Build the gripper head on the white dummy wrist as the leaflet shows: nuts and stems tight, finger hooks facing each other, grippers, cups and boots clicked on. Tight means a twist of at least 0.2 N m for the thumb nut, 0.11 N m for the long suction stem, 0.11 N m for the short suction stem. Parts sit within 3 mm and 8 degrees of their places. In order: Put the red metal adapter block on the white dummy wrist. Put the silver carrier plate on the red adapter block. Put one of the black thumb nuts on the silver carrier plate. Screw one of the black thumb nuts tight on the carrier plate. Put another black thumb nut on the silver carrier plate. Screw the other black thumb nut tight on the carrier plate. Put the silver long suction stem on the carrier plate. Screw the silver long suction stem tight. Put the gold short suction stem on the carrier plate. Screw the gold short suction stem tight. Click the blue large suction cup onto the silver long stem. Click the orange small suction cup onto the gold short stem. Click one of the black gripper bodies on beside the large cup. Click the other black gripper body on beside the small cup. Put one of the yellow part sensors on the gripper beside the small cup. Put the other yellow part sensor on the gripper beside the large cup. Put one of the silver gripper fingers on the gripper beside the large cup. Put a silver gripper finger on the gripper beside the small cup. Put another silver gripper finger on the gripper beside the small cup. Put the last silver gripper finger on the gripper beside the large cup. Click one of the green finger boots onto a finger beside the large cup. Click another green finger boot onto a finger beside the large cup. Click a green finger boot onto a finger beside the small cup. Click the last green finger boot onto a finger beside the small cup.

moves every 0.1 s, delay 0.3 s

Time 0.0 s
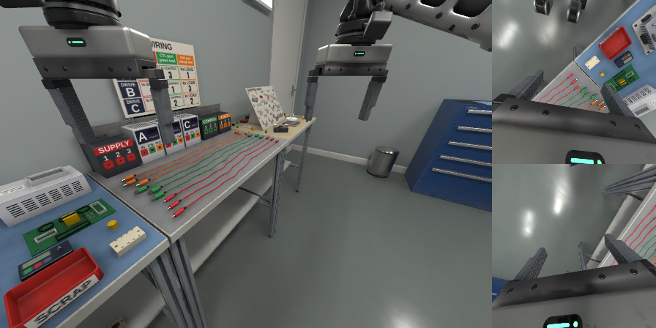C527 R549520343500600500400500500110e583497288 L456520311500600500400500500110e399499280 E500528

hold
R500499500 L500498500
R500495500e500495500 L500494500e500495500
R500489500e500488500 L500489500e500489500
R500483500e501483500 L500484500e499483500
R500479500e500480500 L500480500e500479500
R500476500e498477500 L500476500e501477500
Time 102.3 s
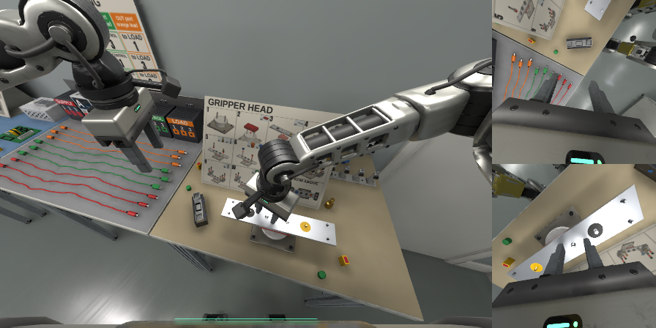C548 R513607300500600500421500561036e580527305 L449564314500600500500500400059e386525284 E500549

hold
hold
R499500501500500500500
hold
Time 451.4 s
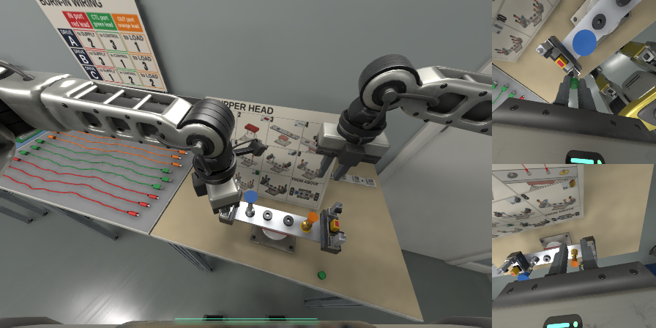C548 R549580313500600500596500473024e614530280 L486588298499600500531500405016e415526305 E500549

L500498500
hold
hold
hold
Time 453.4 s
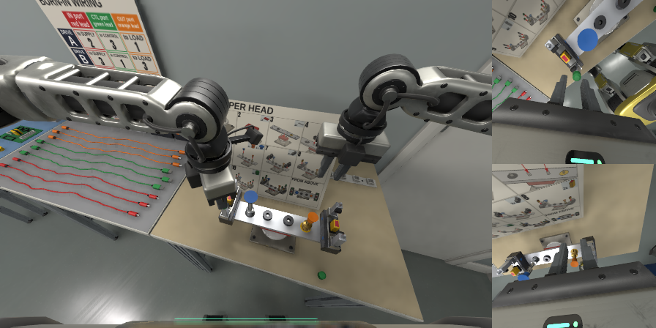C548 R549580313500600500596500473024e613530280 L483581299499600500537501407027e412522304 E500549

L467492516499470502500
L469493515498470502500
L471494514498471501500e482496483
L471494514499471501500
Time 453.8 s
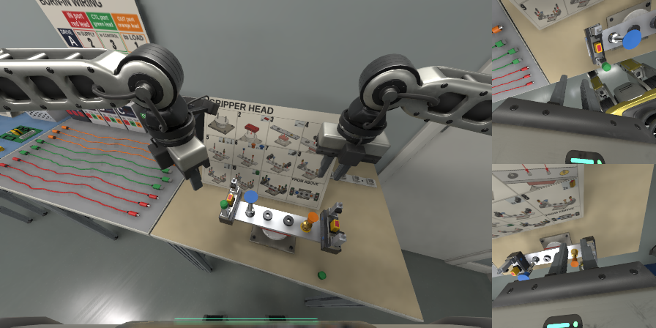C548 R549580313500600500596500473024e614530280 L468575307498600498570500428027e398520295 E500549

L472493514499470501507
L473494513499470501500
L474494513499470500500
L475494513498471500500
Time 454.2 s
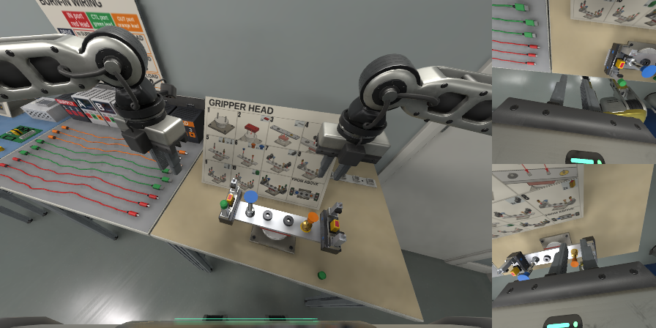C548 R549580313500600500596500473024e614530280 L455572313498600495594500466027e390519287 E500549

L475494513498471500500
L475495513499470500500
L475495512499470500500
L475494513499471500500
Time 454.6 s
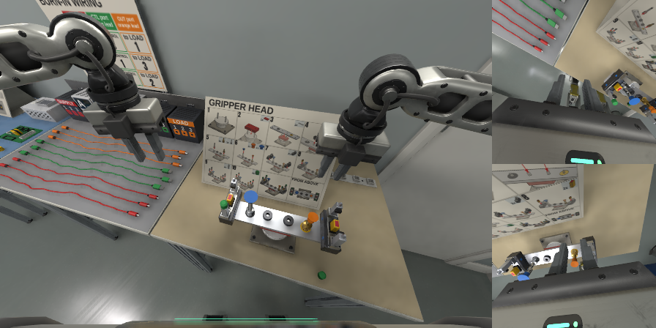C548 R549580313500600500596500473024e614530280 L444569319501600492599500511034e385519281 E500549

L475494513499471500500e494497490
L475494513499470499500
L475494513499470499500
L474494514499471499500
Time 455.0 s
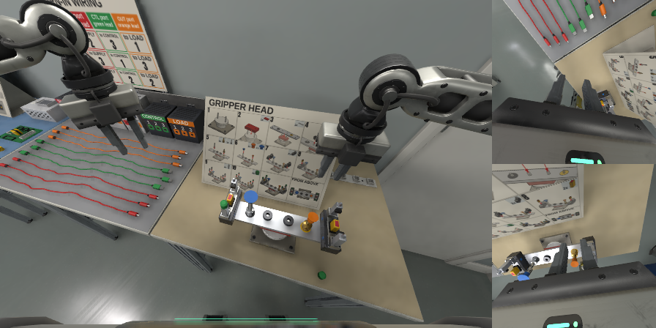C548 R549580313500600500596500473024e614530280 L433567325505600492585500553034e381520277 E500549

L474494514499471499500
L474494514500470499500
L473493515500470499500
L471493516500471499500
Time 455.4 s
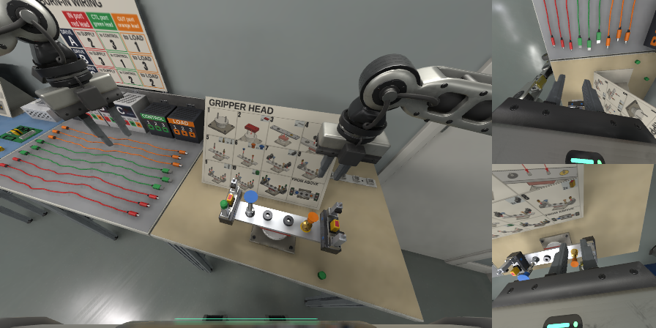C548 R549580313500600500596500473024e614530280 L422564331510599493553500585034e379519273 E500549

L471493516500471499500
L469493517500471499500
L467492518501471499500
L466492518501471499500e502494503
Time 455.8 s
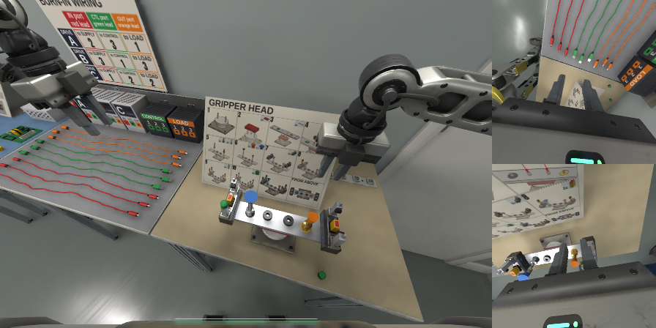C548 R549580313500600500596500473024e614530280 L410561337514599498510500599034e378520271 E500549

L466492518501473499500
L470494516501478499500
L477496513500485500500
L487498507500492500500
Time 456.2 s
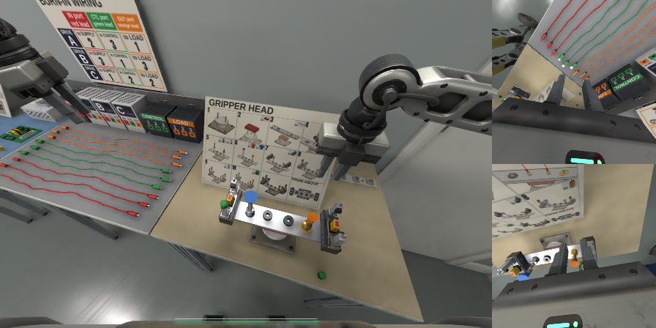C548 R549580313500600500596500473024e614530280 L396558345516599505466500594034e379518272 E500549

L496499502
hold
hold
B500500499
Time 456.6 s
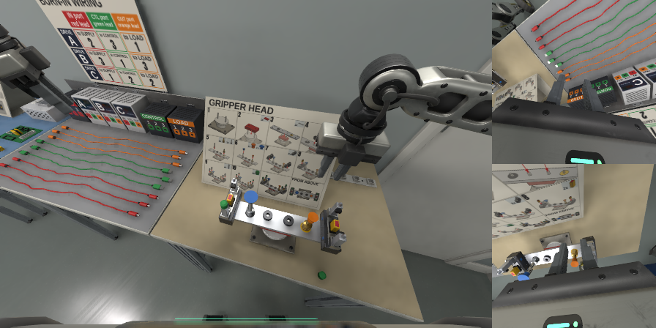C548 R549580313500600500596500473024e614530280 L386556350515598509445501583034e380517275 E500549

B500500492
B500500480
R501498500 L501497501 B500500465
B500500452
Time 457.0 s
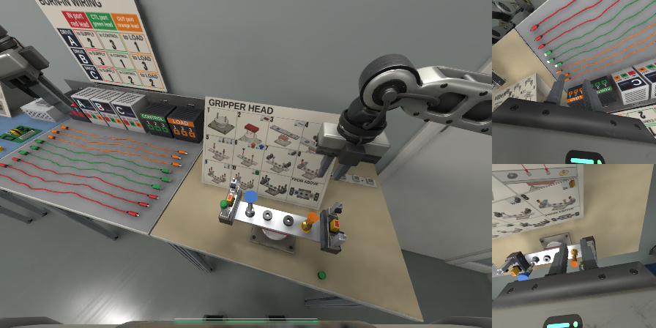C548 R549580313500600500596500473024e614530280 L386556350515598510444500583034e380517274 E500549

L502499501 B500500441
B500500434
B500500429
R501500499 B500500427
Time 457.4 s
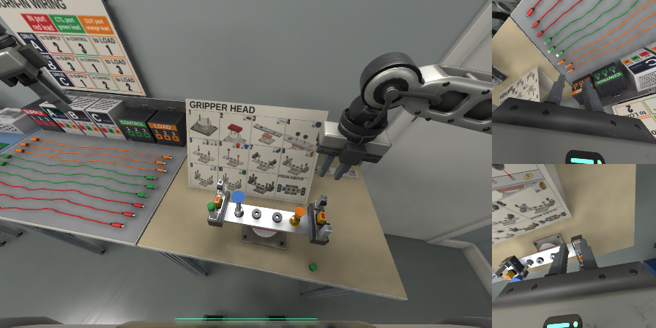C548 R550579313500600500596500473024e612530283 L386555351515598510445500583034e379517272 E500549

B500500429
L500500500 B500500434
R499500500 B500500442
B500500452
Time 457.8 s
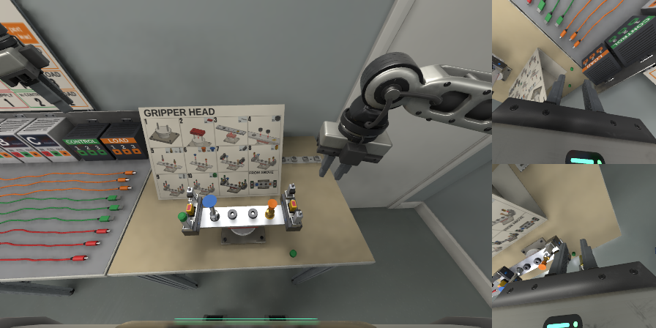C548 R550579313500600500596500473024e612530283 L386555351515598510445500583034e379517272 E500549

B500500465
L499500499 B500500479
R499500500
R499502501 L498502499
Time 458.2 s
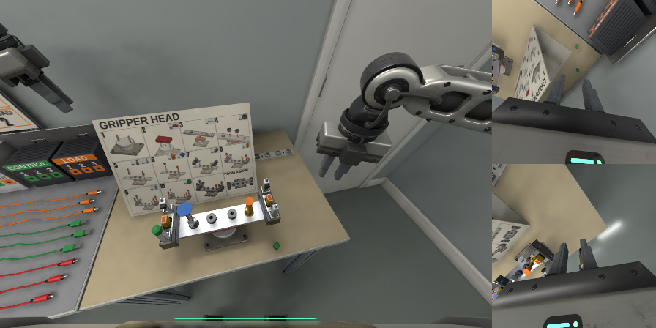C548 R550579313500600500596500473024e613530281 L386555351515598510445500583034e380517274 E500549

R499502501
hold
hold
hold
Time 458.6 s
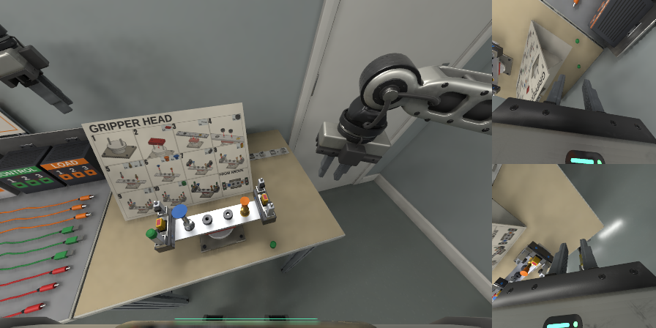C548 R549580313500600500596500473024e614530280 L386556351515598510445500583034e381517275 E500549

hold
L493511501
L487525503
L481537504
L479543504
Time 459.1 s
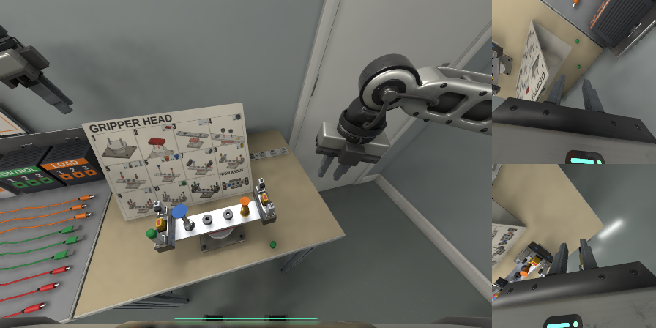C548 R549580313500600500596500473024e614530280 L385556351515598510445500583034e380517275 E500549

L478545504
L481545504
L492546503
L503547501
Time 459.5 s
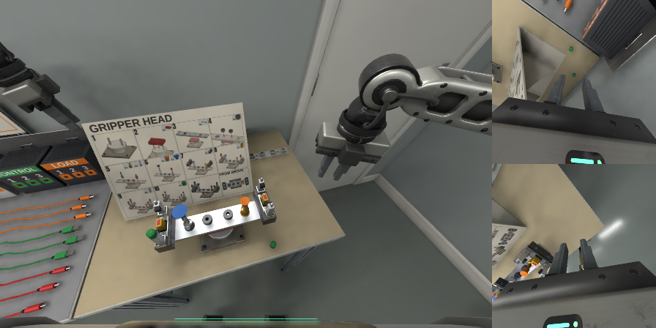C548 R549580313500600500596500473024e614530280 L377573352515598509445501583034e380522276 E500549

L512546498
L519545496
L521542496
L519539497
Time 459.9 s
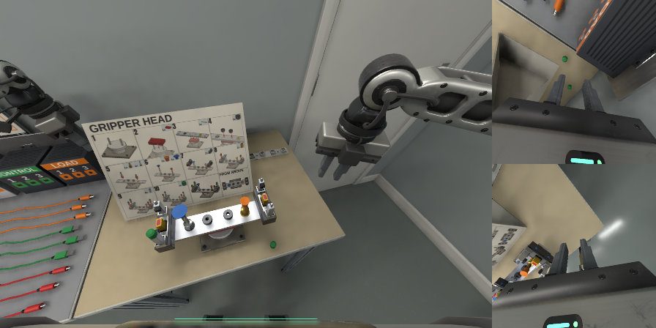C548 R549580313500600500596500473024e614530280 L375593353515598509445500583034e381529278 E500549

L516531498
L512522498
L506511499
L502504499500501500500
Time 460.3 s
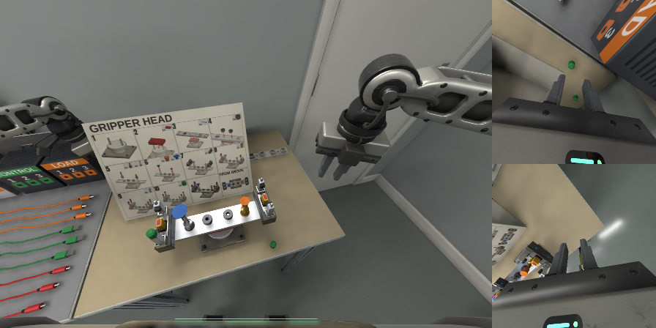C548 R549580313500600500596500473024e614530280 L383611352515598510445500583034e381536277 E500549

hold
hold
hold
hold
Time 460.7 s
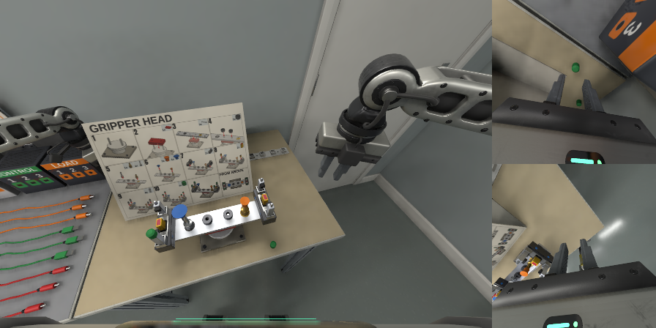C548 R549580313500600500596500473024e614530280 L386615351515598510445500584034e382538278 E500549

hold
L497512499
L495524498
L497526498
L499520499
L500512499
L500504500500500501500
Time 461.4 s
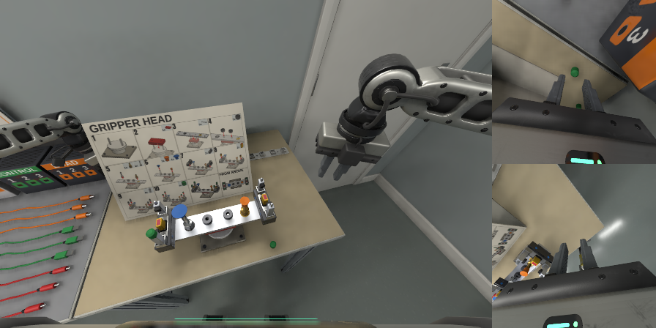C548 R549580313500600500596500473024e614530280 L385620351515598509445500584034e383540278 E500549

hold
L500499500500500500466
hold
hold
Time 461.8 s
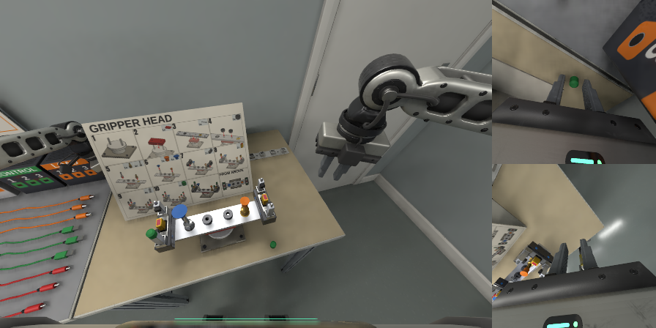C548 R549580313500600500596500473024e614530280 L384626350515598510445500584034e384543279 E500549

hold
hold
hold
L498486498500504500500e496489497
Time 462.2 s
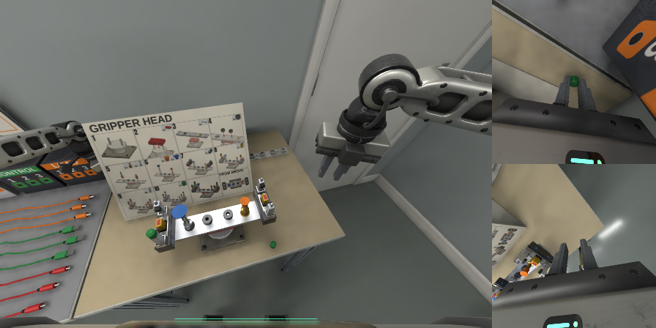C548 R549580313500600500596500473024e614530280 L384626350515598510445500584016e384543279 E500549

L497471496500510500500
L494462491501519500500
L492461487501526500500
L492462485501529500500
L493464485501531500500
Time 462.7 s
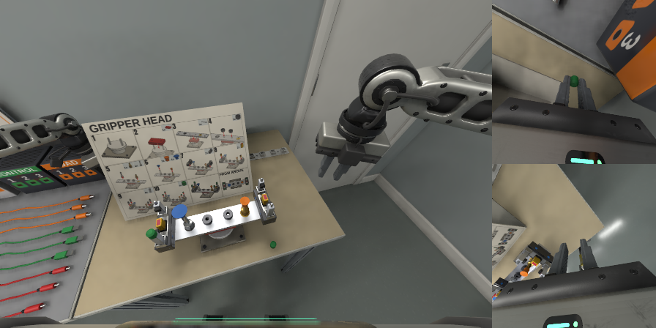C548 R549580313500600500596500473024e614530280 L383618349515598508454500589016e382539278 E500549

L495463485501531500500
L497462484501530500500
L501462484501530500500
L505463483501531499500
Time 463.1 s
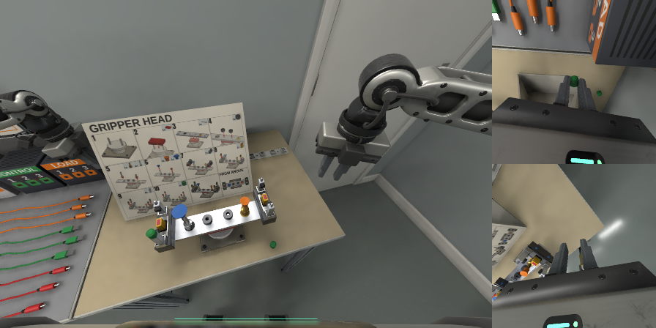C548 R549580313500600500596500473024e614530280 L380601343518598503498497600016e377533271 E500549

L510465482500531499500
L514468481500530499500
L520473479499530500500
L524479478498530501500
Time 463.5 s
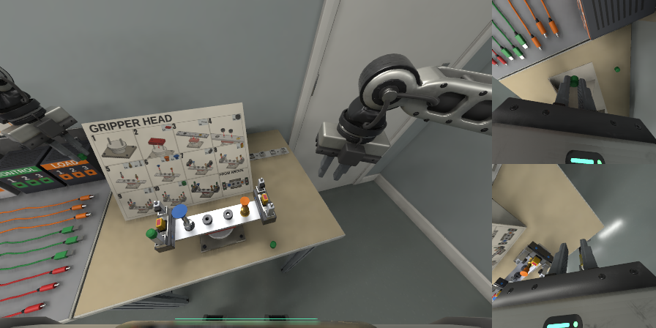C548 R549580313500600500596500473024e614530280 L381584335518598497542495590016e375528266 E500549

L528485478498530501500
L531488477498530501500
L533492477498530501500
L535495479498530501500e501495502
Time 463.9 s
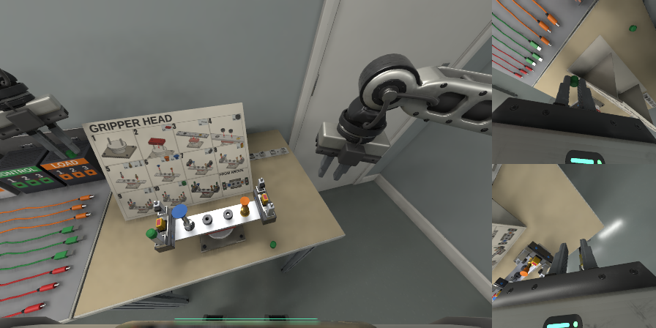C548 R549580313500600500596500473024e614530280 L390574326513598488578497563016e373526262 E500549

L537499481499531501500
L538501481500531500500
L539503482500530500500
L540503483500530500500
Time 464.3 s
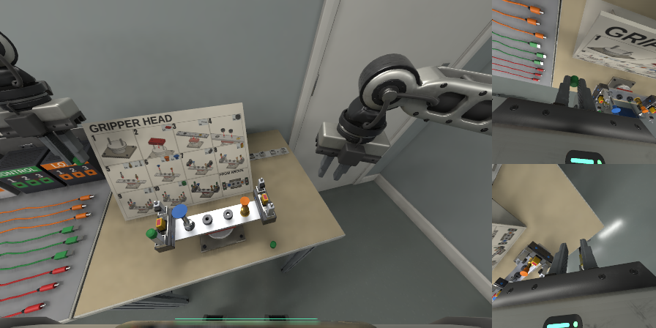C548 R549580313500600500596500473024e614530280 L404570316504598482598500521016e373525261 E500549

L541503484500530499500
L541503484499530499500
L539504485499530500500
L536505487500530500500e513495524
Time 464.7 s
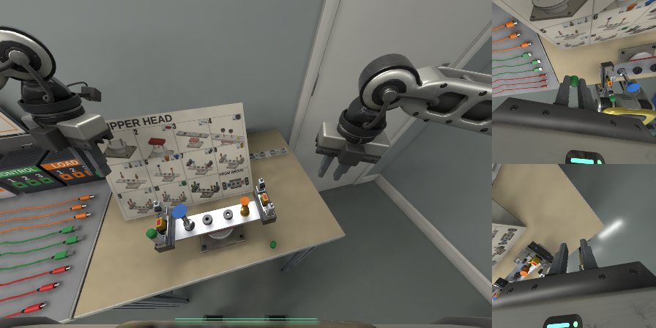C548 R549580313500600500596500473024e614530280 L421572308495598483597501475016e374524265 E500549

L532507489500529499500e513495522
L527510491500527499500
L520514494500520499500
L512516496500513499500
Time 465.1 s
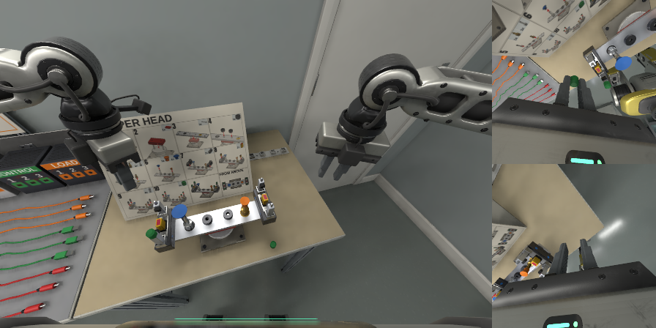C548 R549580313500600500596500473024e613530280 L438573302487598486576501435016e380523275 E500549

L505511498500507499500
hold
L500500500
hold
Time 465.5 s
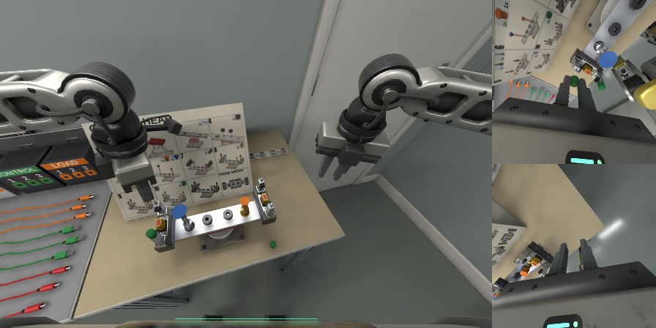C548 R549580313500600500596500473024e613530280 L445579299485598490555500416016e385524282 E500549

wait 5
L500505500
L500510499
L500510499
L500508500
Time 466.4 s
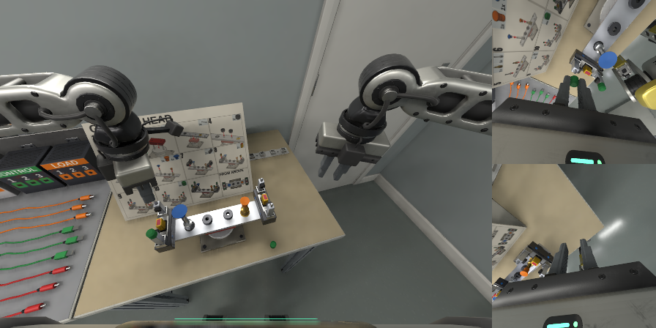C548 R549580313500600500596500473024e614530280 L445580300485598490554500416016e385524282 E500549

L500506500
L500505500
L501503500
L501502500
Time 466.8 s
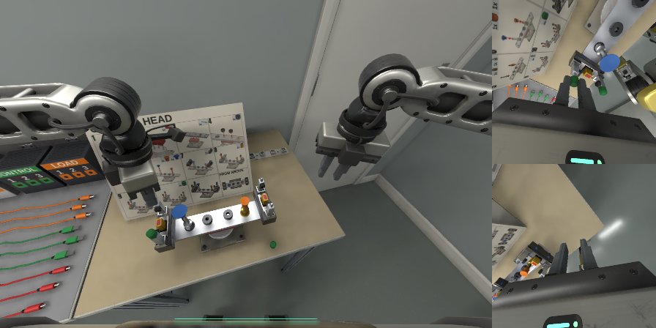C548 R549580313500600500596500473024e614530280 L445583299485598490555500416016e385526283 E500549

L500502500
hold
hold
hold
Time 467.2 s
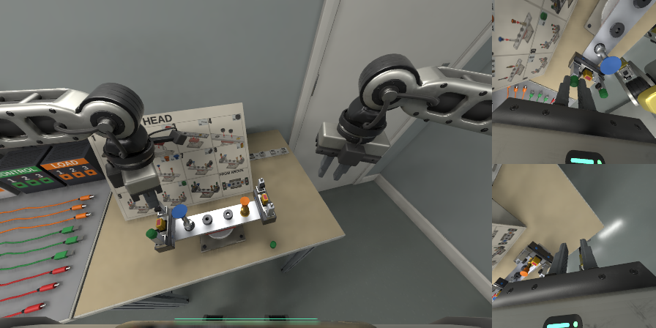C548 R549580313500600500596500473024e614530280 L446585299485598490554500416016e385527283 E500549

L500501500
L500503500
L500505500
L500505500
L500504500
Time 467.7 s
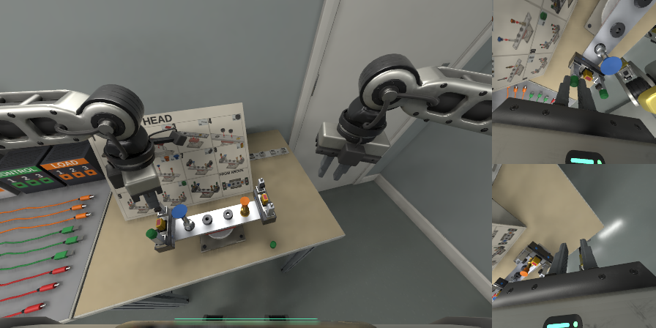C548 R549580313500600500596500473024e614530280 L445586299485598490554500416016e385527283 E500549

L500505500
hold
hold
L499503500
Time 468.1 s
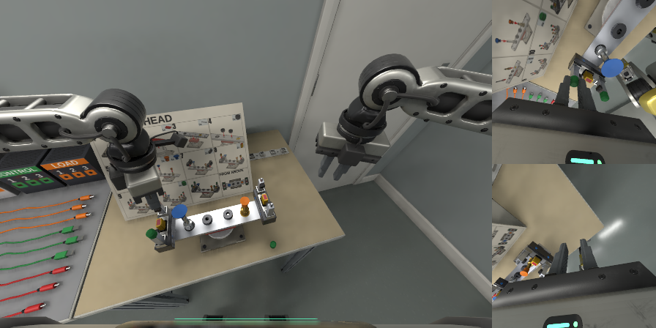C548 R549580313500600500596500473024e613530280 L446587300485598491555500416016e385528283 E500549

L499500500
L499497500
L500495499
L500496499
hold
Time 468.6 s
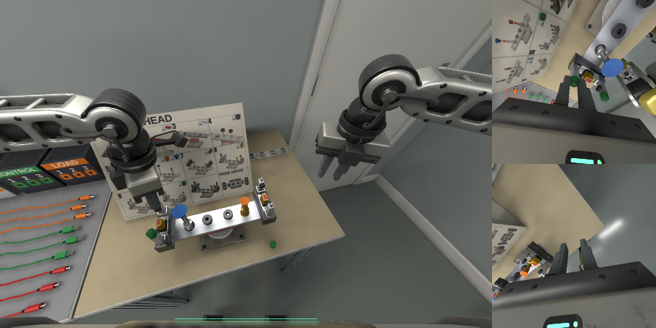C548 R549580313500600500596500473024e614530280 L446587300485598490554500416016e385528283 E500549

hold
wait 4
L500502500
L500504500500500500514
L499504500500500500511
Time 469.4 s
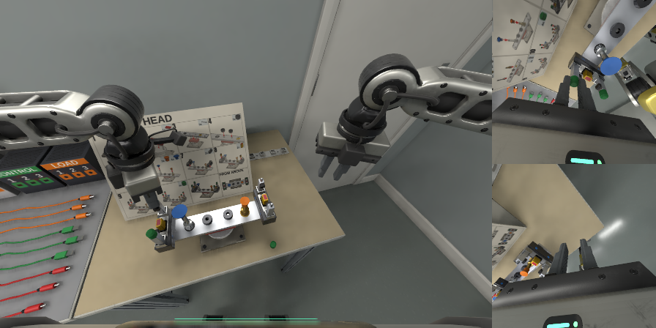C548 R549580313500600500596500473024e614530280 L446586299486598490555500416016e385527283 E500549

hold
L500500500
hold
hold
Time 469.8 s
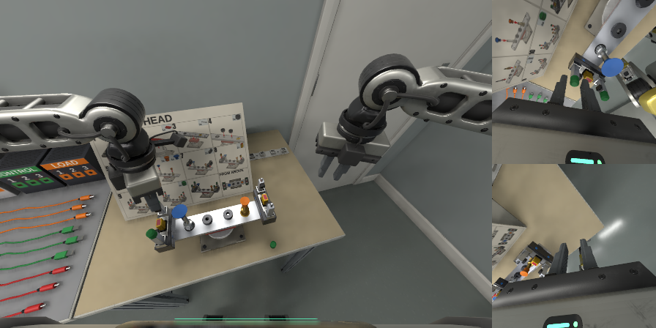C548 R549580313500600500596500473024e614530280 L445587299486598490555500416027e385528283 E500549

hold
L498489500
L493478500501499499500
L478475499503498497500
L462477498505496494500
L453480497506495491500
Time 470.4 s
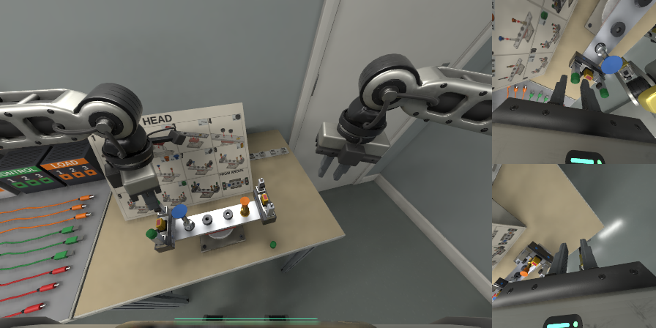C548 R549580313500600500596500473024e614530280 L445584299486599490555500416027e385527282 E500549

L451483497508494489500
L451484499509493488500
L450485499510492488507
L449485499511492488500e501512432
